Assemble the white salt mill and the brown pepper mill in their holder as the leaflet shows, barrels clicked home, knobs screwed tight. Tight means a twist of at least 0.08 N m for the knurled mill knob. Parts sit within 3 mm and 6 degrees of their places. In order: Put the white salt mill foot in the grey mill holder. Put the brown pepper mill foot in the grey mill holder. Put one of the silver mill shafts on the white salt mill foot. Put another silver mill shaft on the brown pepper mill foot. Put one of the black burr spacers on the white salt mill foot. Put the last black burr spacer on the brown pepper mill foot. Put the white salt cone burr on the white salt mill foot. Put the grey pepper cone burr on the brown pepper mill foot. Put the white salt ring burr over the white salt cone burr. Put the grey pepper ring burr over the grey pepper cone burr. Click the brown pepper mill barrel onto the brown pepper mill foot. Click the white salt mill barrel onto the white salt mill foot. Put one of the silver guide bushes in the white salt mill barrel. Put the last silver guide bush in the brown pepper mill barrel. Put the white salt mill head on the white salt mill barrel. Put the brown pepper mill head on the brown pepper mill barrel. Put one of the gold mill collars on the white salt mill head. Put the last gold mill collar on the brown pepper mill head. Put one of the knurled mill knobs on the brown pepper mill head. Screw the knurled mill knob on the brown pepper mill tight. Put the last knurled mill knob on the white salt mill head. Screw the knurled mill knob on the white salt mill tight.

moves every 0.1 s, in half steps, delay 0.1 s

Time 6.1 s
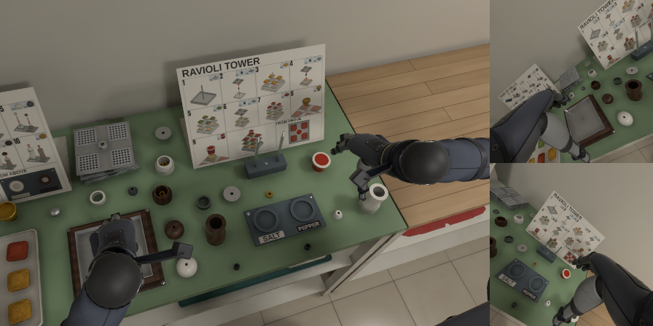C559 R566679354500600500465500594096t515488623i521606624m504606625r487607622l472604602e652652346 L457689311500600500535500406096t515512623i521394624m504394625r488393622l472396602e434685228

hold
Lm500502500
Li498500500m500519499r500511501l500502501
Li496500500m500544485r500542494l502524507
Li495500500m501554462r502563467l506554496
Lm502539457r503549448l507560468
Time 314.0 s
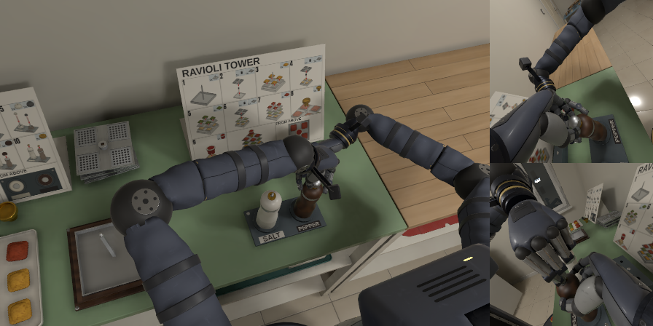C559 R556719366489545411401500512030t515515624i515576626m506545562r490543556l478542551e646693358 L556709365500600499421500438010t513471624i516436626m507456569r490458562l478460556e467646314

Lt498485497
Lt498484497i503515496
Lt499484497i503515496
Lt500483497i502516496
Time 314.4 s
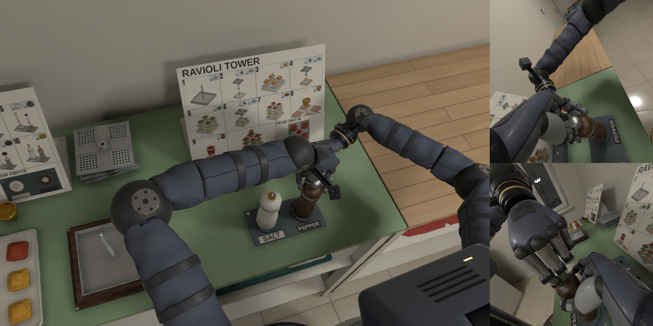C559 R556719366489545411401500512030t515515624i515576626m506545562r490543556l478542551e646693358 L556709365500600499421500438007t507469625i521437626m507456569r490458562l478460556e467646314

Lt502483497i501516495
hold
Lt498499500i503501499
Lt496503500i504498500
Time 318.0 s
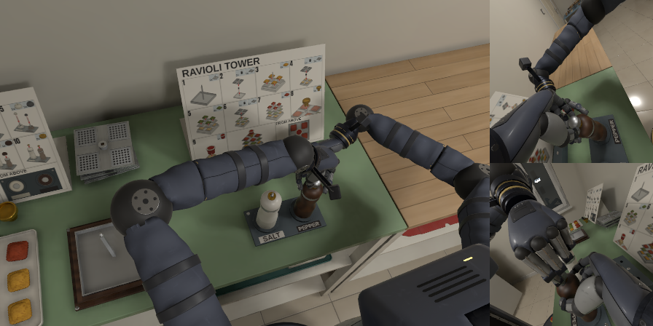C559 R556719366489545411401500512030t515515624i515576626m506545562r490543556l478542551e646693358 L556709365500600499421500438009t513471624i516436626m507456569r490458562l478460556e467646314

Lt498484496i504515495
Lt499483497i504515496
Lt500483497i502516496
Lt502483498
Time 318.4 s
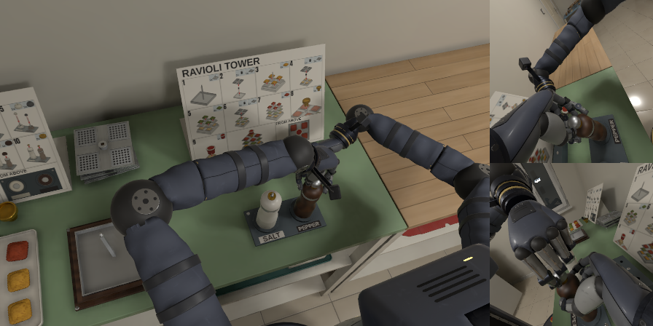C559 R556719366489545411401500512030t515515624i515576626m506545562r490543556l478542551e646693358 L556709365500600499421499438005t505468624i524439626m507456569r490458562l478460556e467646314

Li498515496
Lt497500500i504500500
Lt496502500i505498500
Lt497504500i502496500
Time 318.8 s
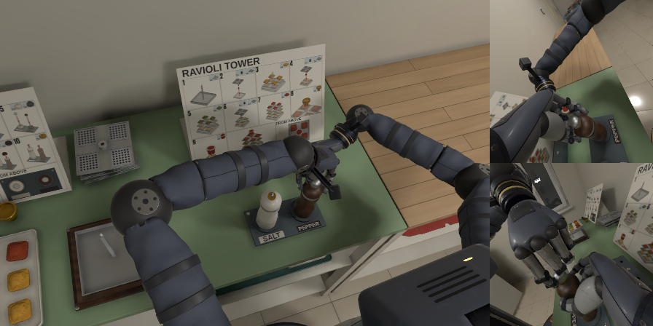C559 R556719366489545411401500512030t515515624i515576626m506545562r490543556l478542551e646693358 L556709365500600499422500438002t501465624i529441626m507456569r490458562l478460556e467646314

Lt503506500i497494500
Lt510508500i490493500
Lt514507500i486494500
Lt512503499i489498499
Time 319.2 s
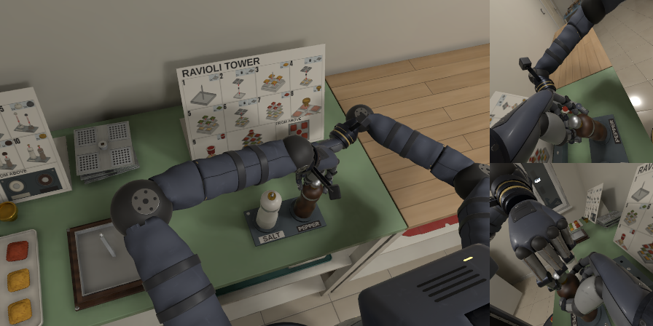C559 R556719366489545411401500512030t515515624i515576626m506545562r490543556l478542551e646693358 L556709365500600499422500438013t506472625i524433626m507456569r490458562l478460556e467646314

Lt507496499i495505499
Lt503488498i499512498
Rt502518497i502481496 Lt501485497i501515497
Lt498486497i502514496
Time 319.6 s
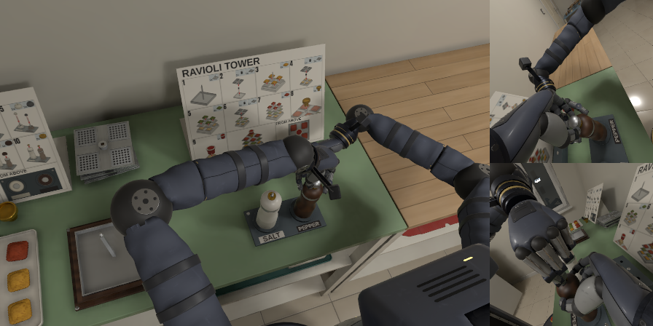C559 R556719366489545411401500512030t515515624i515576626m506545562r490543556l478542551e646693358 L556709365500600499421500438010t515471624i515436626m507456569r490458562l478460556e467646314

Li503514496
Lt498486497i504514496
Lt498485497i504514496
Lt498484496i504515495
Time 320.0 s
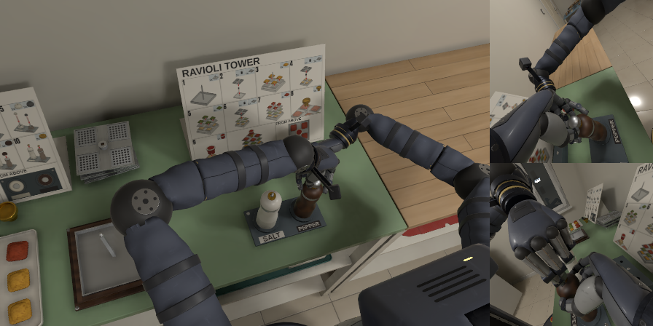C559 R556719366489545411401500512030t515515624i515576626m506545562r490543556l478542551e646693358 L556709365500600499421500438009t512470624i518436626m507456569r490458562l478460556e467646314

Lt498484496i503515495
Lt499483497i502516496
Li501516496
Lt501483497
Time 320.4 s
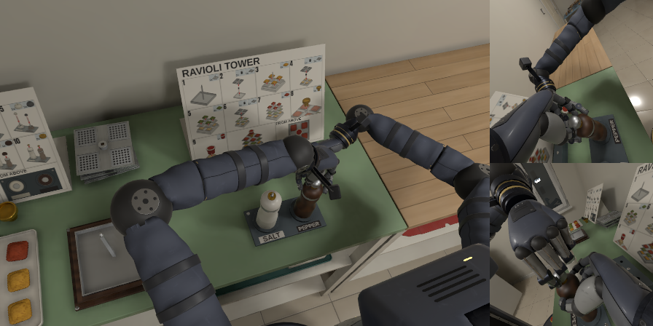C559 R556719366489545411401500512031t515515624i515575625m506545562r490543556l478542551e646693358 L556709365500600499422500438005t506468625i525439626m507456569r490458562l478460556e467646314

Lt503488498i498511496
L500502500t498495499i500505498
Lt494500499i504499499
Lt494501500i503498500
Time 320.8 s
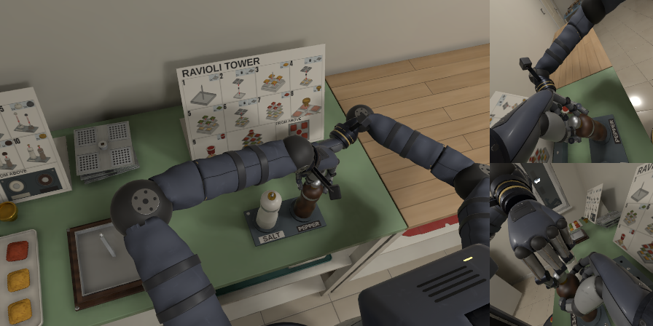C559 R556719366489545411401500512030t515515624i515575625m506545562r490543556l478542551e647693358 L556709365500600499422500438003t503467625i528441626m507456569r490458562l478460556e467646314

Lt500505500i498494500
Lt509507500i492492500
Lt514507499i487493500
Lt501500500i499500500
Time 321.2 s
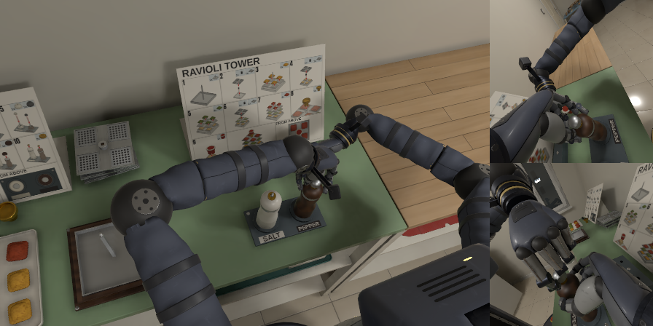C559 R556719366489545411401500512031t515515624i515575625m506545562r490543556l478542551e646693358 L556709365500600499422500438011t505471625i525434625m507456569r490458562l478460556e467646314

Lt499500500i500501500m500500501
Lt505502500i495499500m499501505r500501503l500501502
Lt509503500l501501503
Lr500501503
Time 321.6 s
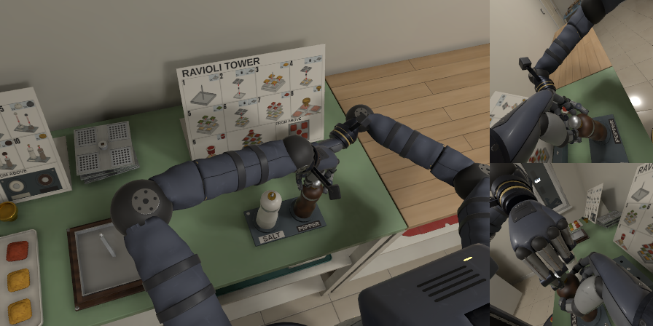C559 R556719366489545411401500512031t515515624i515575625m506545562r490543556l478542551e646693358 L556709365500600499421500438014t511474625i519432626m506456572r490459564l478461557e467646314

L500498500t502504500i498496500m500500501
L500492500t501505500i499495500l500500501
L499484498
L499476498502506499500
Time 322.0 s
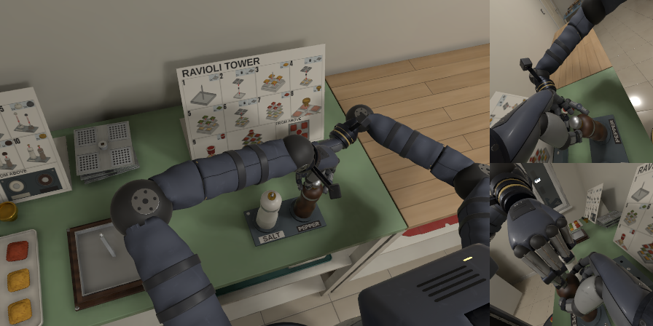C559 R556719366489545411401500512031t515515624i515575625m506545562r490543556l478542551e646693358 L556708365500600499421499438021t515478625i515427626m506457574r490460566l479461559e467646314

L500472497502510499500
L500474497500512500500
L502480499501510502500
L500490500
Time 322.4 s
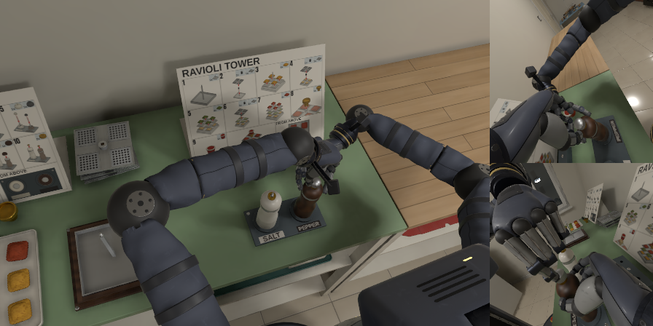C559 R556719366489545411401500512031t515515624i515575625m506545562r490543556l478542551e646693358 L556702364501600500417500444023t515480625i515426626m506457574r490460566l479461559e466645313

Rt500518497 L500496500500502500500
hold
hold
hold
Lt500504500i500494501m500500505
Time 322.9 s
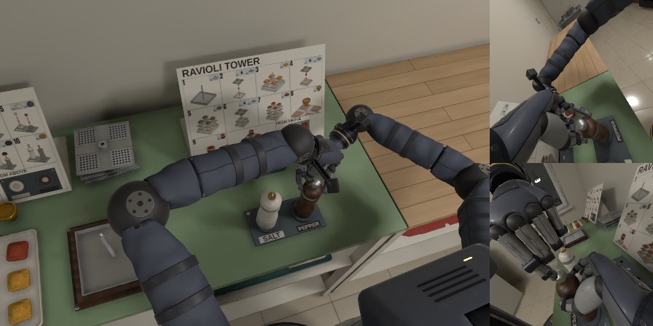C559 R556719366489545411401500512031t515515624i515575625m506545562r490543556l478542551e646693358 L556702364500600500416500445023t515480625i515426626m506457574r490460566l479461559e466645313

Lt499515501i501486501m499494525
Lt500525500i504478501m498469545
Lt500527498i507477498m500443542
Li504485497m501445522
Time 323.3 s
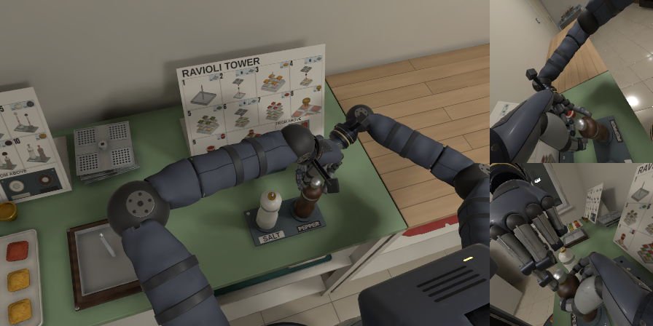C559 R556719366489545411401500512031t515515624i515575625m506545562r490543556l478542551e646693358 L556702364500600500416500445061t515499626i518406627m505439613r490460566l479461559e466645313

Li504492498m501470504
Lm501488499
hold
Lm500497500
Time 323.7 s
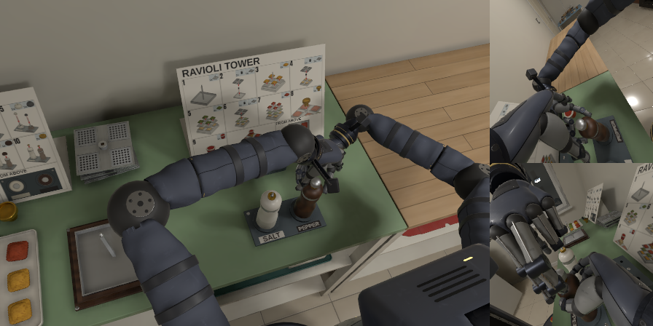C559 R556719366489545411401500512031t515515624i515575625m506545562r490543556l478542551e646693358 L556702364500600500416500445096t515512623i523396625m506395625r490460566l479461559e466645313

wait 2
Lt500490501i501506500m500507500
Lt500484501i500512500m500513500
Li500512500m500513500
Lt500488500i500512500m500513500
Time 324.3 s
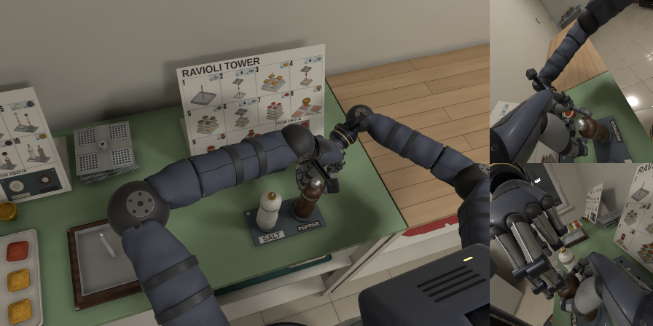C559 R556719366489545411401500512031t515515624i515575625m506545562r490543556l478542551e646693358 L556702364500600500416500445080t515499624i523406625m506403625r490460566l479461559e466645313

Lt500486500i500513500m500512500
Lt500486500i500513500m500512500
Lt500488500i500512500m500512500
Lt500491500i500511500m500512500
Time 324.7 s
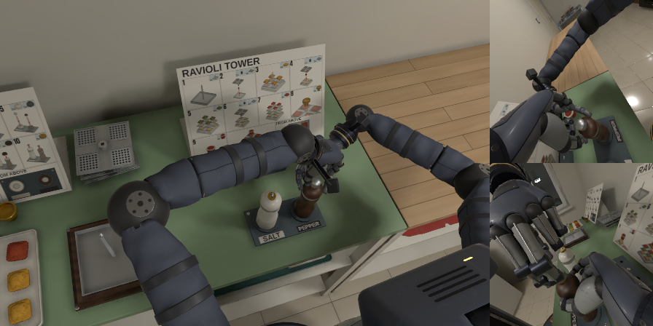C559 R556719366489545411401500512031t515515624i515575625m506545562r490543556l478542551e646693358 L556702364500600500416500445048t515484624i523421625m506419625r490460566l479461559e466645313

Lt500498500i500505500m500506500
Lt500498500i500503500m500504500
Lm500501500
Lt500501500
Lt500498500i500501500m500501500
Lt500499500m501500500
L499504498t500496499i500501500m500501500
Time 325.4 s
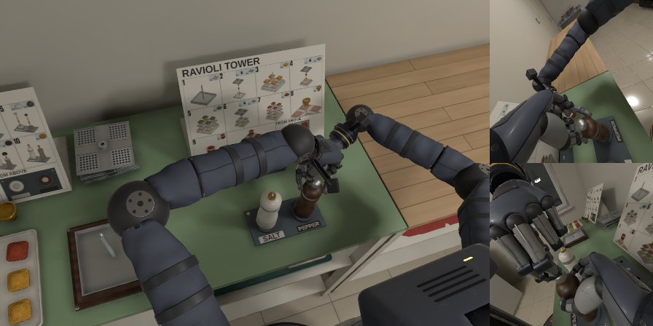C559 R556719366489545411401500512031t515515624i515575625m506545562r490543556l478542551e646693358 L556702364500600500416500445033t515478625i523430625m506428625r490460566l479461559e466645313

L500514500t500499500e500498500
L500522500i500499500m500501500
L500526500i500499500m500501500
L502526499
